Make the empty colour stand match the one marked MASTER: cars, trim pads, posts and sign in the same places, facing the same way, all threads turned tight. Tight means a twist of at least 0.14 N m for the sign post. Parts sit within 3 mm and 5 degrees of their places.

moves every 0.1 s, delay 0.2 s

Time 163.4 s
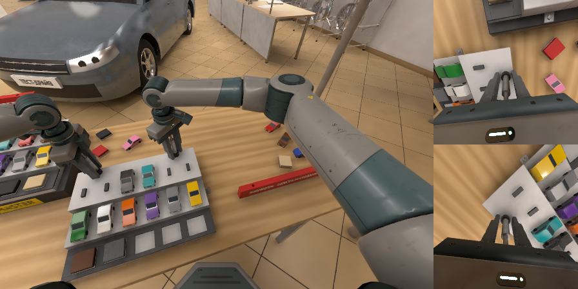C548 R458629355500600500451500413035e542557340 L390630335500600500466500594035e336556270 E500548

R501499499500498500465 L501499499500497500465
L501498499
hold
hold
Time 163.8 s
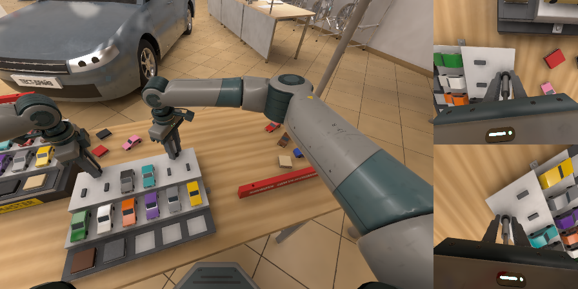C548 R458630355500600500462500407025e542558340 L390630335500600500454500589025e336556270 E500548

R501499499500510500500 L501498500500510500500
R501499499500531500500 L501498500500532500500
R501499499500552500500e499502500 L501498500500553500500e501497502
R501499499500566500500 L501498499500566500500
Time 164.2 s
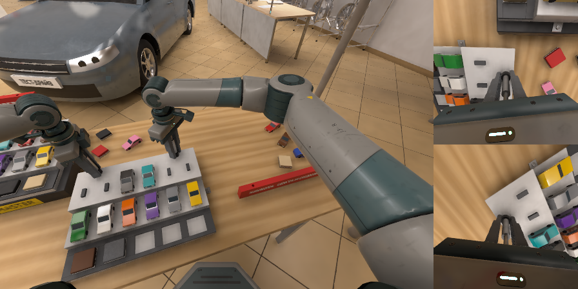C548 R458630355500600500458500409025e542558340 L390630335500600500458500591025e336556270 E500548

R501499498500571500500 L501499499500572500500
R501499498500573500500 L501499499500573500500
R501499498500574500500e499504499 L501499498500574500500
R501499498500574500500 L501499498500574500500
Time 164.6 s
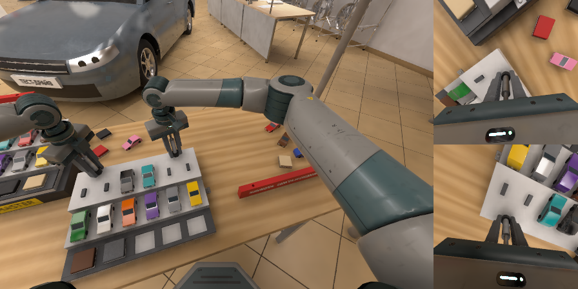C548 R458629355500600500410500457025e542558340 L390630335500600500526500596025e336555270 E500548

R501499498500575500500 L501499497500575500500
R501499498500575500500e497503500 L500499497500575500500
R501499498500575500500 L500499497500575500500e499501499
R501499498500574500500 L500499496500575500500
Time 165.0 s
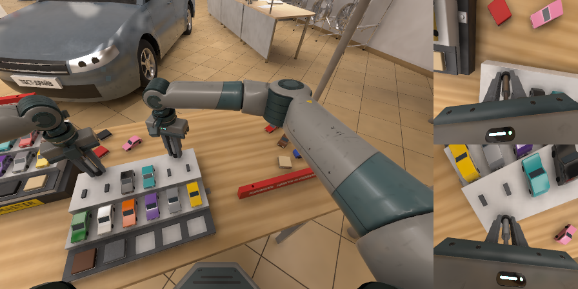C548 R458631355500600500407500536025e542561340 L391631335500600500588500547025e336556270 E500548

R501499499500574500500 L499499496500574500500
R500499499500574500500 L499499496500574501500
R500499499500574500500 L498499496499574501500
R500499499500574500500 L498499496499575501500e500497502
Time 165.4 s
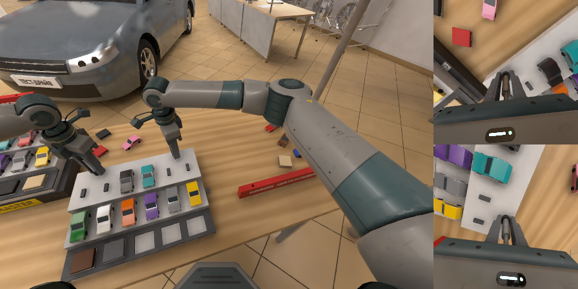C548 R458630355500600500462500592025e542560340 L391630335501600501595500468025e336555270 E500548

R500499499500575500500 L497499497500575501500
R500499499500575500500e497505499 L497499497500574501500
R500499499499575500500 L496499497500574502500
R500499499499574500500 L496499498500574502500
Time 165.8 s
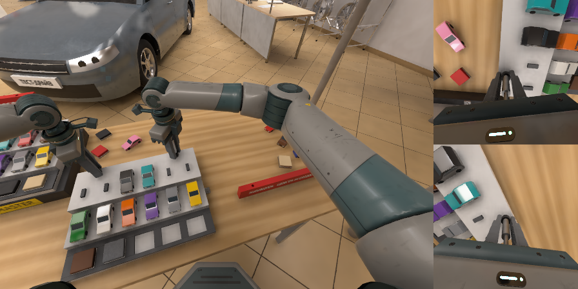C548 R458630355500600501541499591025e541563340 L391630335501600500541500409025e336555270 E500548

R500499499500574500500 L496499498501574502500
R500499499500574500500e499509498 L496499499501574501500
R500499499500574500500 L496499499501574501500
R500499499500575500500 L496499499501575501500
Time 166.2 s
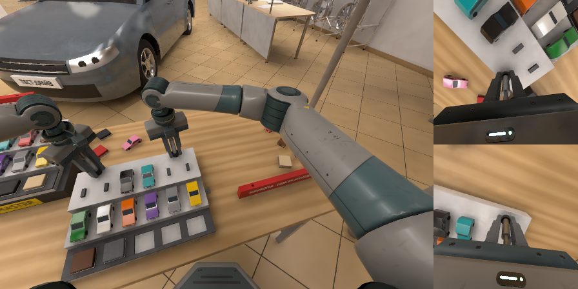C548 R458630355500600500594500533025e541565339 L391630335501600500463500407025e336555270 E500548

R500499499500575500500e498507499 L496499500501575501500
R501499499500574500500 L497499500501574501500e499498500
R501499499500574500500 L497499500502574501500
R501499499500574500500 L498499501502574500500
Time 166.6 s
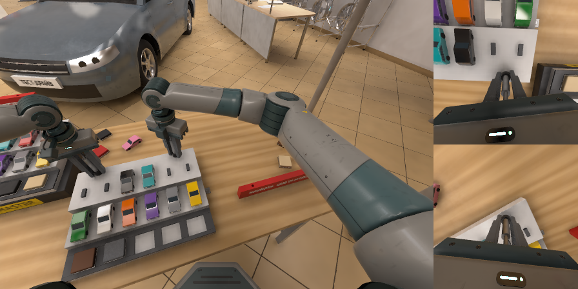C548 R458630355500600500589500454025e541568339 L391630335501600499407500464025e336555270 E500548

R501499499500564500500 L498499501501564500500
R501499499500543500500 L498499501501543500500
hold
hold
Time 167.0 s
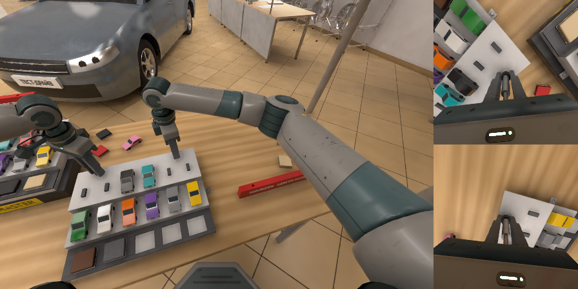C548 R458630356500600500533500406025e541570339 L391630335500600499408501538025e336554270 E500548

R501499499500503500500
hold
hold
hold
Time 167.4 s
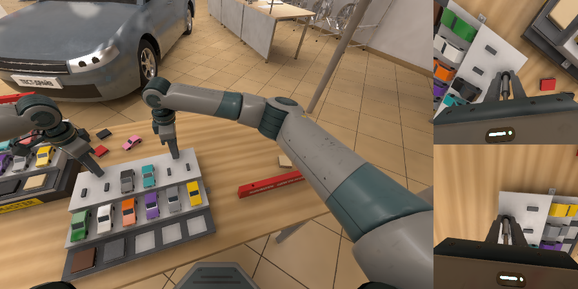C548 R458630356500600500521500402025e541572338 L391630335500600499413501549025e336554270 E500548

L501499499500500500500
hold
hold
R501499499
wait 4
R501499499500500500510 L501499499500500500510
hold
hold
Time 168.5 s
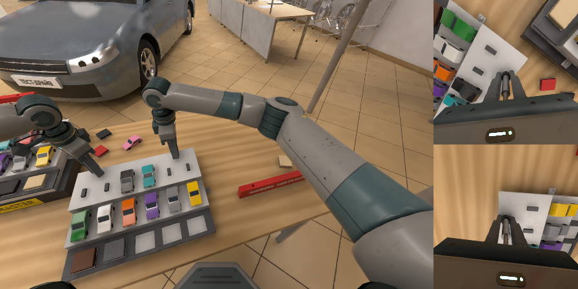C548 R458630355500600500521500402026e541572338 L391630335500600499413501550025e336554270 E500548

hold
R501499499500496500500 L501498499500496500500
R501499499500479500500 L500498500501479500500
R501499499500460500500 L499498500501459501500
R501499499500443500500 L499499500501442501500
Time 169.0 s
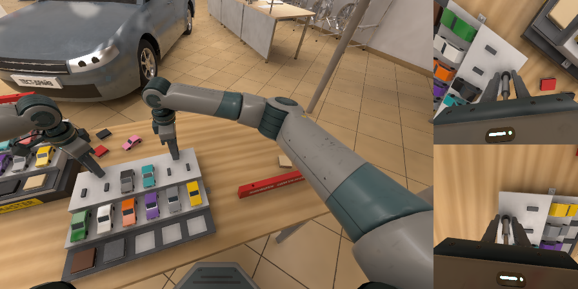C548 R458630355500600500522500402035e541572338 L391630335500600499413501549035e336554270 E500548

R501499499500433501500e500490502 L500499500500432500500
R501499499500428501500 L501499500500428500500
R501498499500426501500 L501499499500426500500
R501499499500426500500 L501499499500426500500e501498503
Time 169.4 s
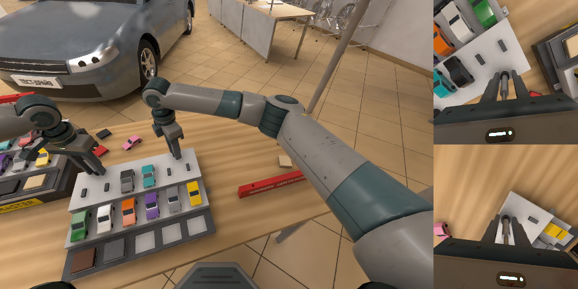C548 R458630355500600500567500426035e541570339 L390630335500600500400500499035e336555270 E500548

R501498499500426500500 L501498499500426500500
R501498499500426500500e498490501 L501498499500426500500
R501499499500426500500 L501498499500425500500
R501499499500426500500 L501499499500425500500
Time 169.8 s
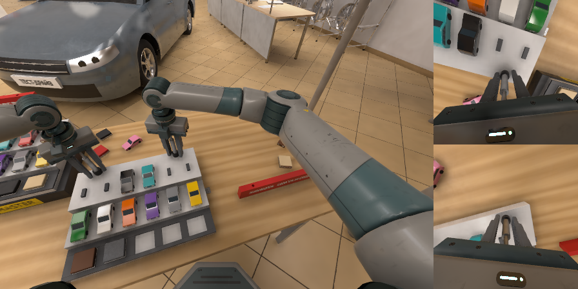C548 R458630355500600500600500497035e542567339 L390630335500600500432500427035e336555270 E500548

R501499499500426500500 L501499499500425500500
R501499499500426500500e498491501 L501499499500426500500
R501499499500426501500 L501498499500426500500
R501498499500426501500 L501498499500426500500e500500501
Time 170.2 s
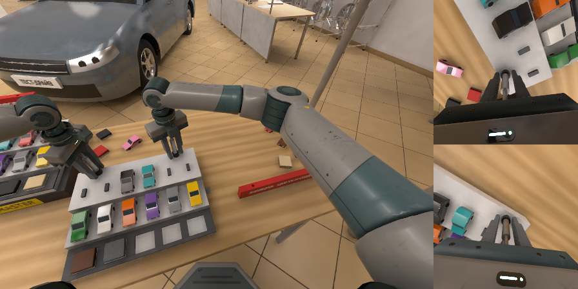C548 R458630355500600500571500570035e542565340 L390630335500600500506500400035e336555270 E500548

R501498499500425501500 L501498499500425500500
R501498499501425500500 L501499499500425500500
R501499499501425500500 L501499499500425500500
R501499499501426500500 L501499499500426500500
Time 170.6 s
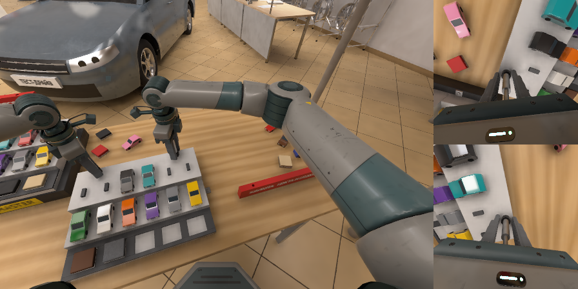C548 R458629355500600500498500600035e542561340 L390630335500600500577500436035e336555269 E500548

R501499499500426500500e498495500 L501499499500426500500
R501499499500426500500 L501499499500426500500
R501499499500426500500 L501498499500425500500
R501499499500426500500 L501498499500425500500e501499503
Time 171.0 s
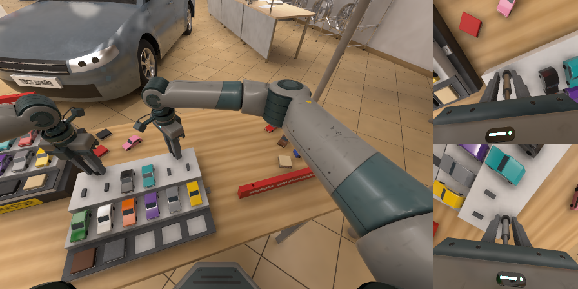C548 R458630355500600500426500567035e542561340 L390630335500600500599500512035e336556270 E500548

R501499499500426500500 L501498499500425499500
R501499499500426501500e500496500 L501499499500426499500
R501498499500426501500 L501499499500426500500
R501498499500425501500 L501499499500426500500
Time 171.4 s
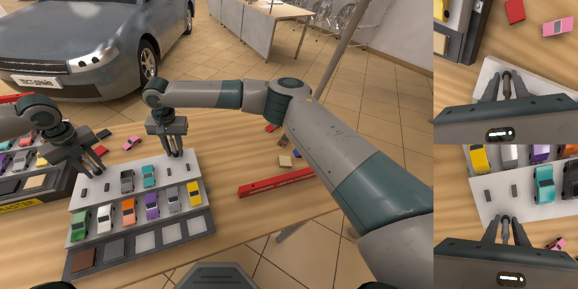C548 R458630355501600500400501493035e542559340 L390630335500600500559500581035e336556270 E500548

R501499499500427500500 L501499499500427500500
R501499499500444500500 L501498499500444500500
R501499499500466500500 L501498499500466500500
hold
